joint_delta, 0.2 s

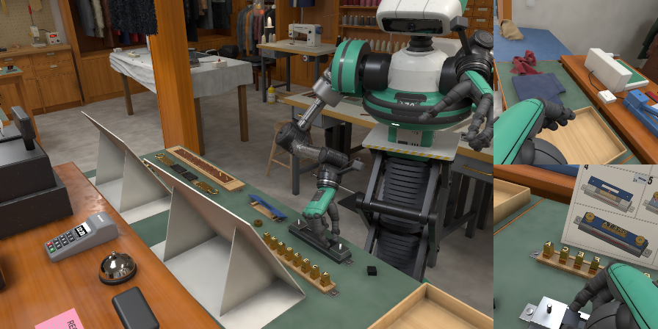R joints 27 33 -43 113 11 -71 82, 511 -80 876, 17 40 -90, 93 -38 0, 6, tips 15 32 124, 15 62 126, 7 45 62, -10 43 55, -22 42 51. L joints 87 53 -57 126 -136 96 -49, 528 148 1226, 62 -47 -63, -58 -81 4, 96, tips 15 12 123, 21 -106 124, 4 -106 125, -13 -107 122, -28 -104 102. Torso joints 292. Camera 1339 214 1499, -76 -50 -42, -53 85 -5

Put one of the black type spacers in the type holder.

R500498499500497498502494t501510497i502490497m500500500r500500500l500500500
